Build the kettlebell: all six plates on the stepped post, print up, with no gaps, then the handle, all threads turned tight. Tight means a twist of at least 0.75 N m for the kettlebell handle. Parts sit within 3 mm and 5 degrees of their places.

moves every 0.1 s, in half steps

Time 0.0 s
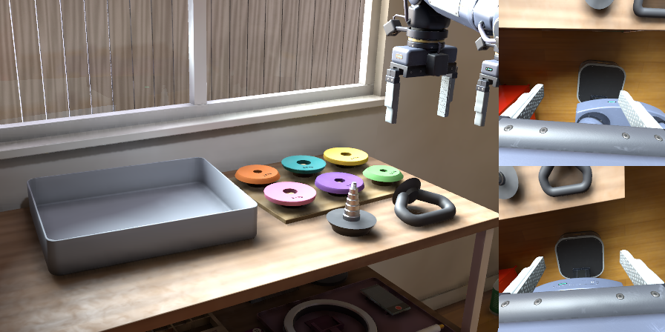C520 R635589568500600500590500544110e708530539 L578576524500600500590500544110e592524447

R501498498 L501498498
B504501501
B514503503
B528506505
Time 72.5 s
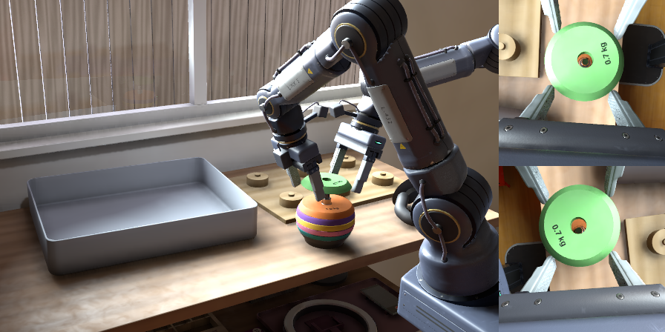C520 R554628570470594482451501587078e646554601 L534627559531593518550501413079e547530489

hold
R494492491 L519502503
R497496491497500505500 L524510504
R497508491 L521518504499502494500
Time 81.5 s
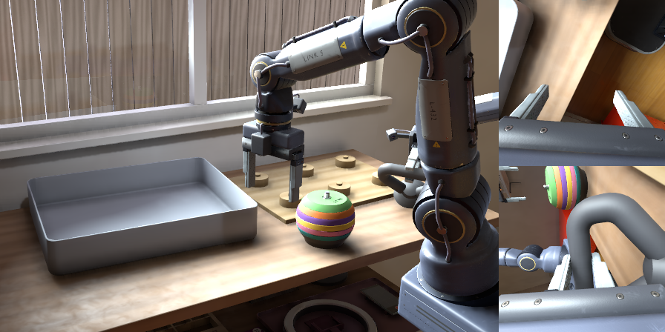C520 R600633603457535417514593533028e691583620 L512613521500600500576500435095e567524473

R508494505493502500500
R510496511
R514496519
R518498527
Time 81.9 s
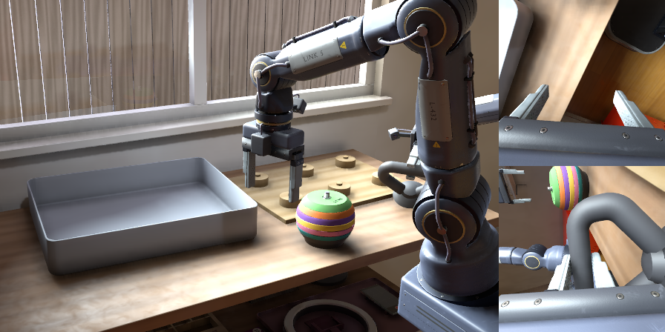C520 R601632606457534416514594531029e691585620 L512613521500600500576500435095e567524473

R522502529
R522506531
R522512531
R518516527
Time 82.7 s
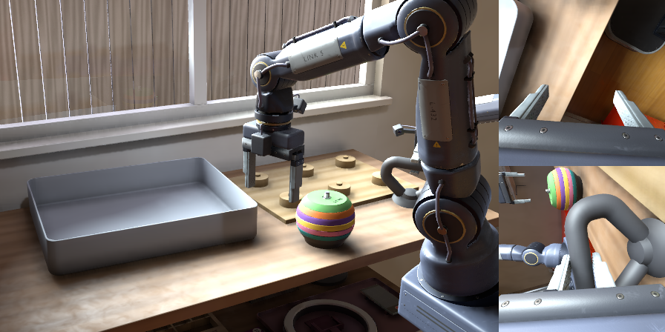C520 R606633616457536417515593533034e691587621 L512613521500600500576500435095e567524473

R504522498530500479500
R501516498543500475500
R503512502552500472500
R507512504556500470500e485416468
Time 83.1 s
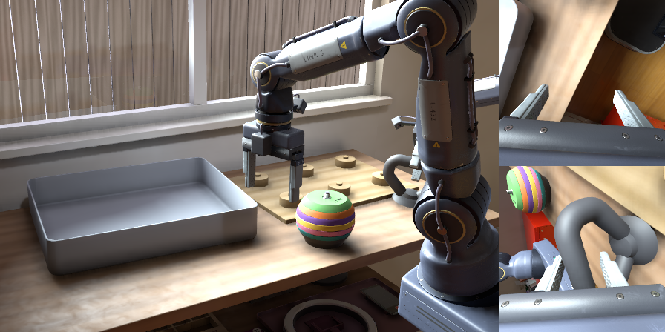C520 R607637616466567434530575559052e690574617 L512613521500600500576500435095e567524473

R506510506555500471500
R506508509555500471500
R506506509556498472500
R506506509555498474500
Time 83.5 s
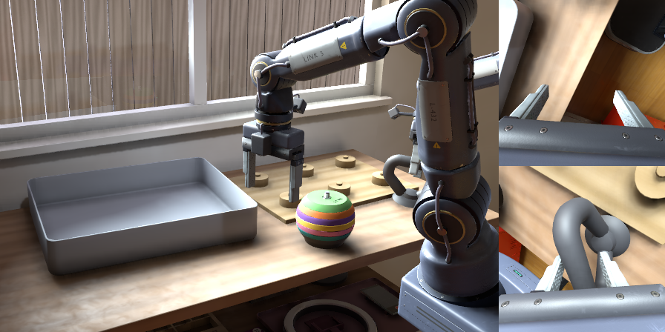C520 R608639618483592466541539583052e685557609 L512613521500600500576500435095e567524473

R507504512554500473500
R508502513555500471500
R508498510555500471500
R508498510554500473500
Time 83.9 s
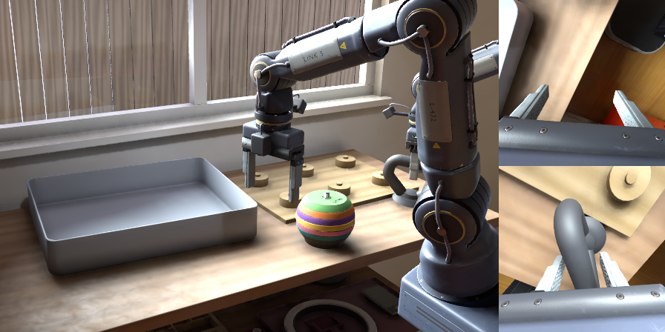C520 R609640621502600504545495589052e675545600 L512613521500600500576500435095e567524473

R507496512555500474500e444472468
R508496510555500474500
R508494510554500473500
R506492509555500471500
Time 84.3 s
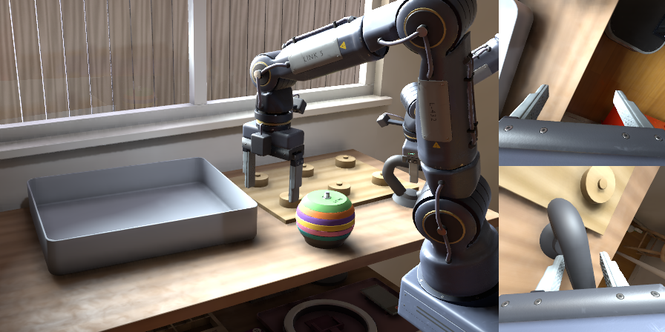C520 R610639623521588542540453579052e663540593 L512613521500600500576500435095e567524473

R506490509554500473500
R504492508550500475500
R506492506542500480500
R503494502526500486500
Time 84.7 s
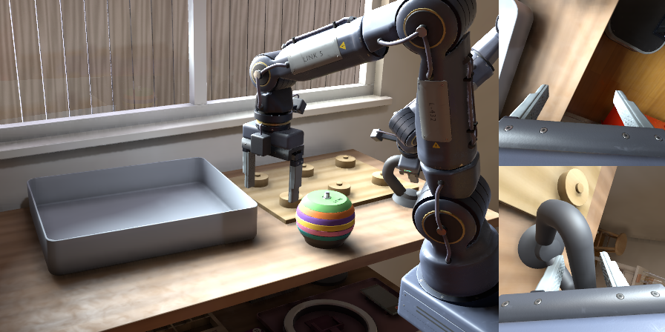C520 R611637625533566568529425559052e647542588 L512613521500600500576500435095e567524473

hold
hold
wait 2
R503500499
R506502499
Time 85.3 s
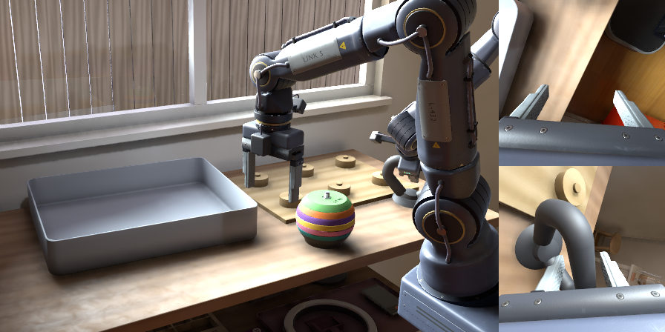C520 R611637625534564569528423558052e644542588 L512613521500600500576500435095e567524473

hold
R503500499
hold
hold
R496498509500496500500
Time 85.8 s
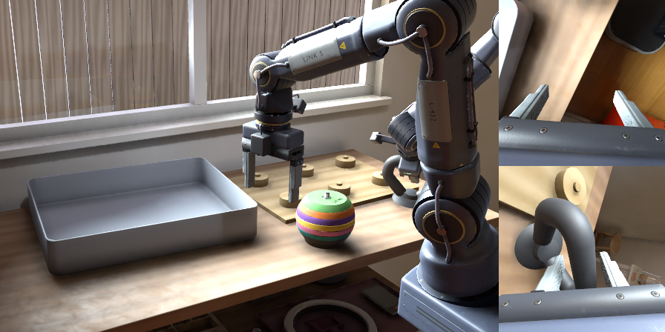C520 R611637625534564569528423558052e644542588 L512613521500600500576500435095e567524473

R490498519500492500460
R492498516502492501460
R498498506502496501460
R503498499
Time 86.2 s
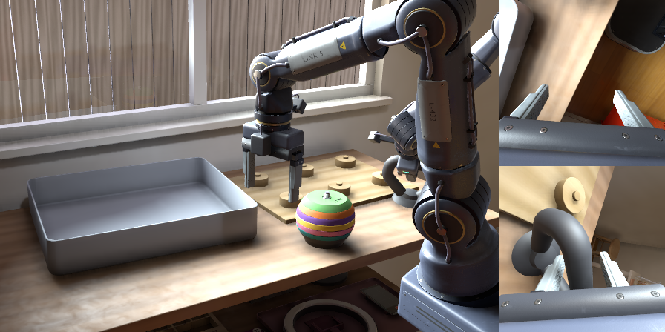C520 R609637628531564570526423558046e645543588 L512613521500600500576500435095e567524473

hold
R503500499500500500461
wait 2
R500496500
R500488500
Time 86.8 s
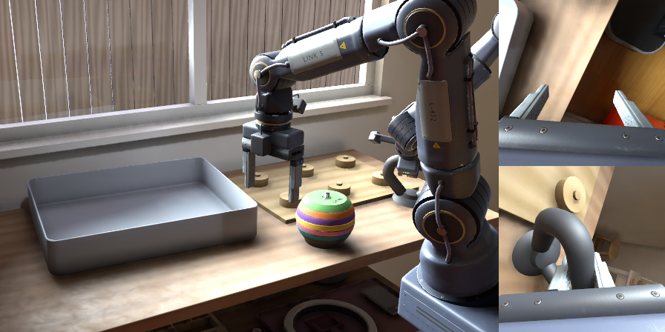C520 R610638627531564570526423558028e645543588 L512613521500600500576500435095e567524473

R500478500
R499456497
R494434491
R474414471500492500500e526472479
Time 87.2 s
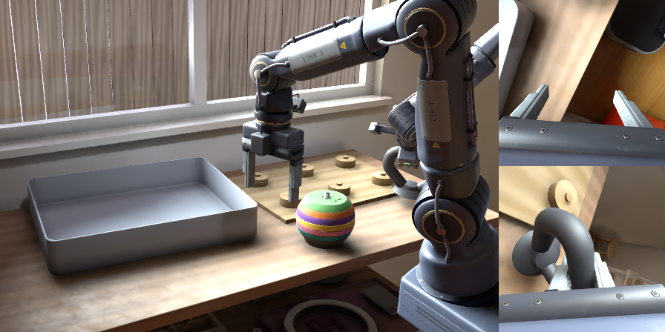C520 R609630627531564570526423559028e648540586 L512613521500600500576500435095e567524473

R453416455500480500500e521474475
R438428445501468503500e513476470
R433442442502458501500e508478469
R428446438500450500500e513478470
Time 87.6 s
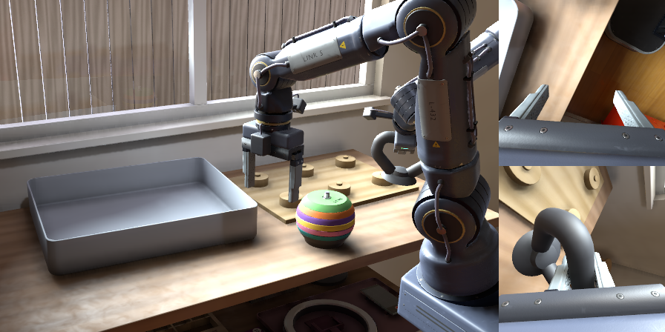C520 R595617616512564576510423563028e651534581 L512613521500600500576500435095e567524473

R429448437500446500500
R429446437500442500500
R429446434500440500500
R429448434500438500500
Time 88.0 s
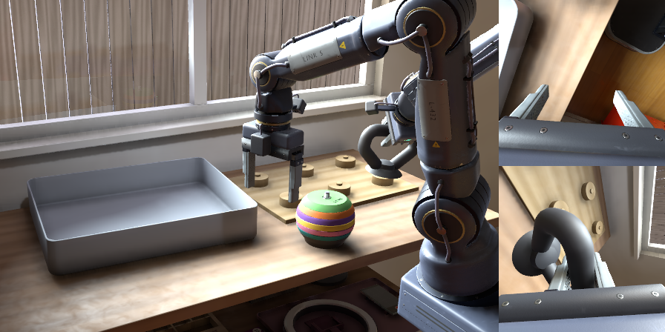C520 R580608603480564574483423562028e656530576 L512613521500600500576500435095e567524473

R425450429500436500500
R423454428500434500500
R422460425500436500500
R427468426500440500500
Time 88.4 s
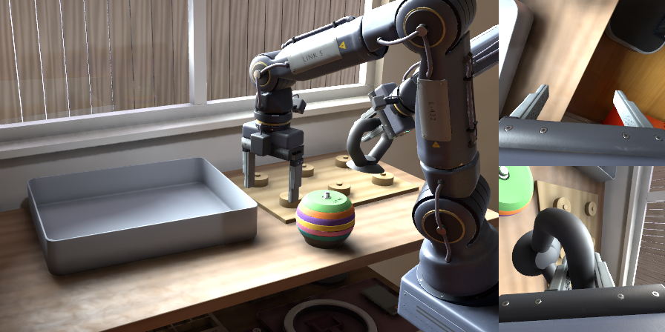C520 R564602589449564557457423547028e661529575 L512613521500600500576500435095e567524473

R425476422499442502500
R427486421499446502500
R429492422500450500500e464522522
R438496431500458500500e459526523
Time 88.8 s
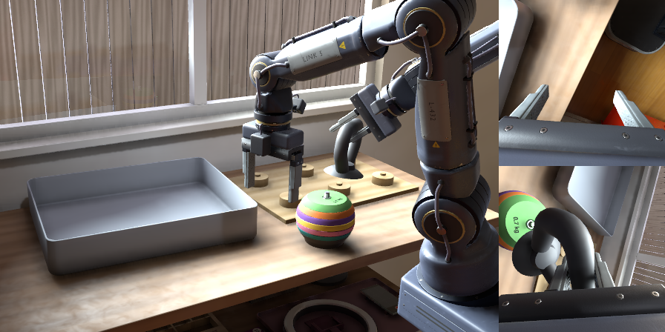C520 R548601573431564534442424528028e656531578 L512613521500600500576500435095e567524473

R451500444499466502500e463522516
R469500460499478502500e471514507
R483496475500488500500e480508501
R494492487e489504498
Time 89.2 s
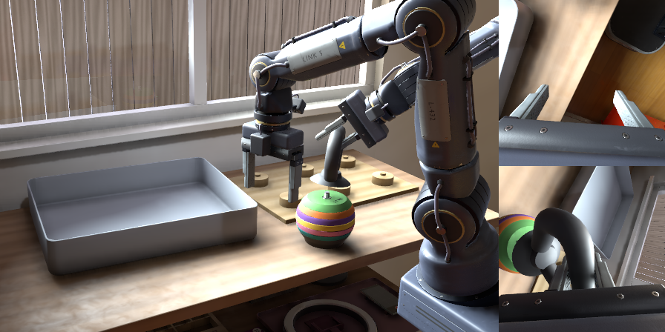C520 R541603566427564524439423519028e650535580 L512613521500600500576500435095e567524473

R502490494e496502499
Re498500499
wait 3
R506488499
hold
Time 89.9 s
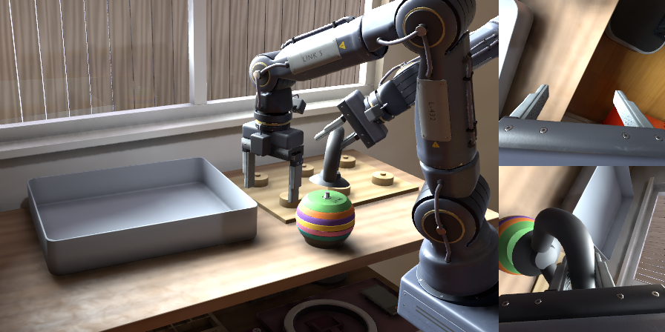C520 R540603566427564524439423520028e650535581 L512613521500600500576500435095e567524473

hold
R507488497
hold
hold
R503504499
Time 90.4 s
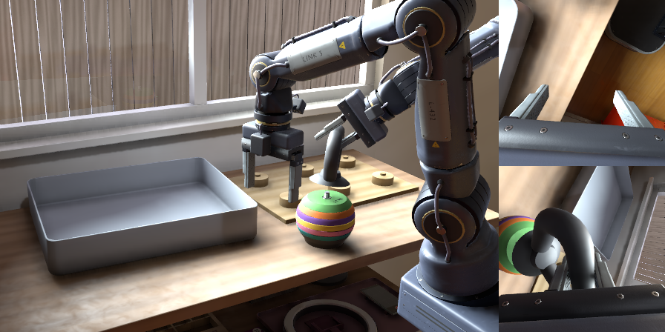C520 R540603566427564524439423520028e650535581 L512613521500600500576500435095e567524473

R500518500
R500524500
R504514498
R507508497
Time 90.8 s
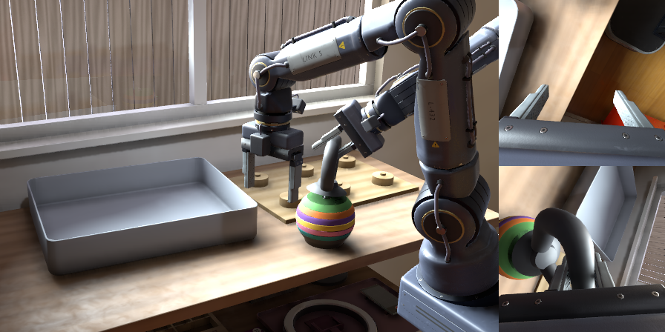C520 R539609566427564523439423520028e647536581 L512613521500600500576500435095e567524473

R508502496501500498500
R506498499502500497500
R502498497503500495500
R501502496504500491500
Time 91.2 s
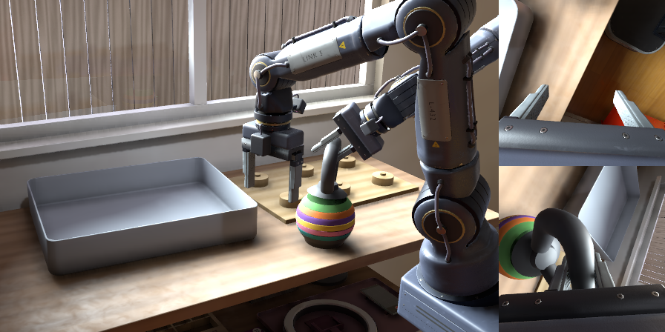C520 R539610565428565525437424518029e645537581 L512613521500600500576500435095e567524473

R499504497503500488500
R500508500502502489500
R503508499500500493500
hold
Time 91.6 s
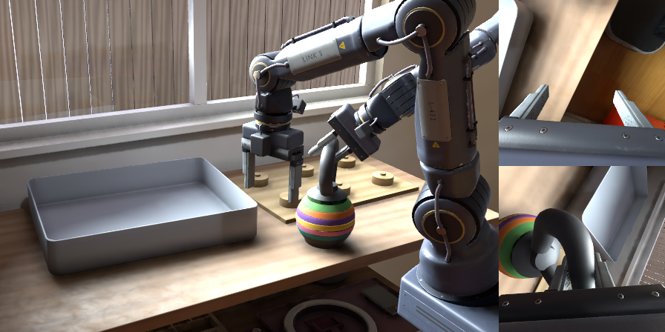C520 R538611565432569527433428515029e642538580 L512613521500600500576500435095e567524473

R506504502
hold
hold
hold
R507506507495502497511
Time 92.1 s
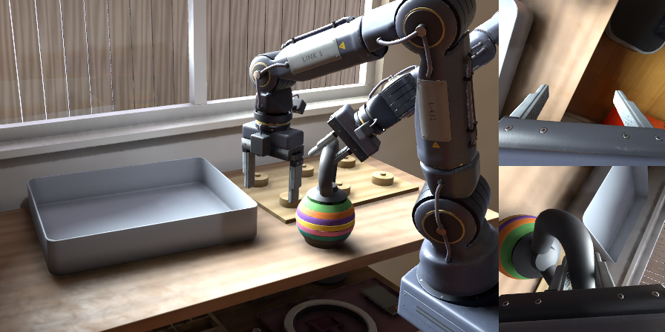C520 R538611564432569527433428515029e642538580 L512613521500600500576500435095e567524473

R511504509494502494500
R515500510489504483500
R522498510485504471500
R525496502481502459500
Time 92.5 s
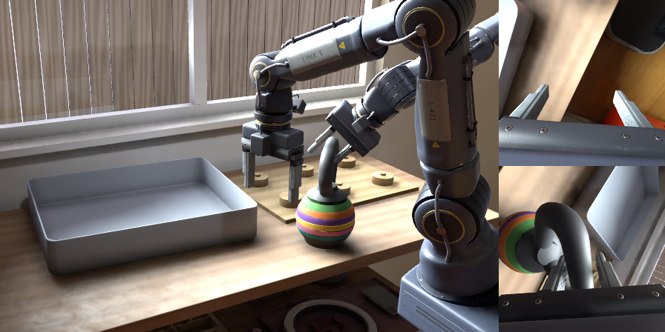C520 R540611566440576524426436520040e642539581 L512613521500600500576500435095e567524473

R523496498480502454500
R518498495478502450500
R515504495480500451500
R513504494480500451500 L503498499
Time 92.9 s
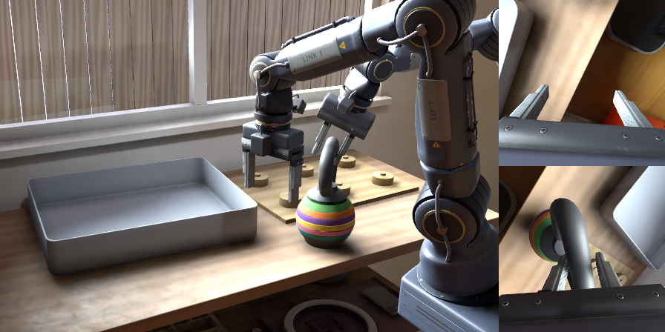C520 R543610565470594512410467527040e634545584 L512613521500600500576500435095e567524473

R513502494481500452500
R512500493485500461500
R511500495488502471460
R508500498494502484500
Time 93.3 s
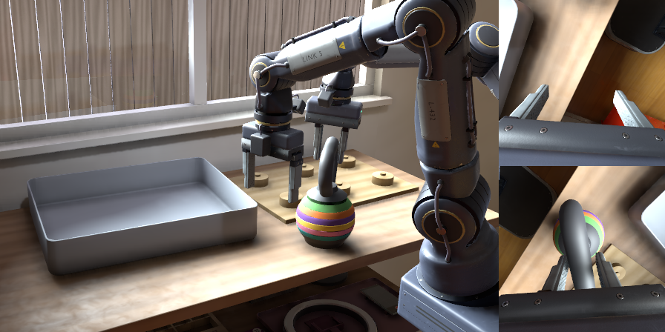C520 R545611564498600501405498530040e623553581 L512613521500600500576500435095e567524473

hold
hold
hold
hold
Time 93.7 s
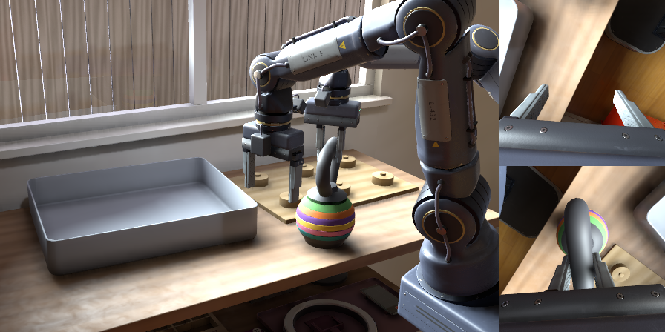C520 R545611564500600500405501530029e622554580 L512613521500600500576500435095e567524473

hold
hold
R503498499502540501500
R504498498502582501500
R504498498502600501500e502488487
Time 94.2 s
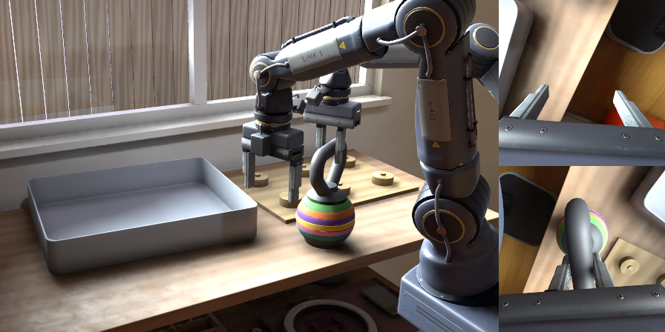C520 R545611564500600500417500556029e622552579 L512613521500600500576500435095e567524473

R502498497502602501500
R502498497502602501500
R502498497502602501500
R501498498500602500500
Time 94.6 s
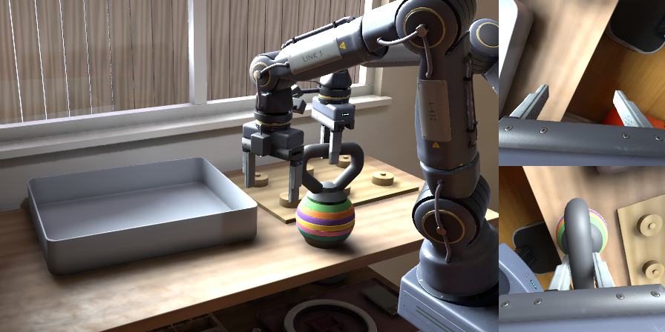C520 R545611564500600500476500597029e623549576 L512613521500600500576500435095e567524473

R501498498500602500500
R501498498501600498500e497494483
R501498498501602498500
R500498500500600500500
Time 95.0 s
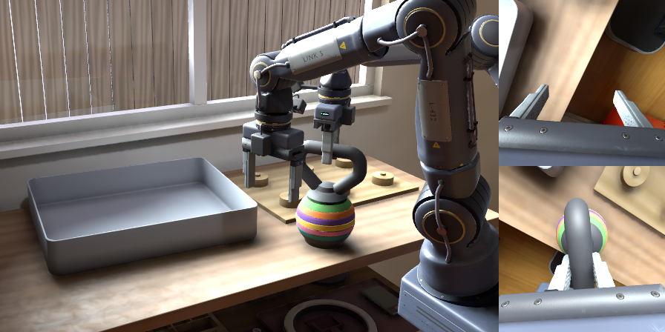C520 R545611564500600500549500587029e623547572 L512613521500600500576500435095e567524473

R500498500500600500500
R500498500500602500500
R500498500500598500500
R500498500500600500500
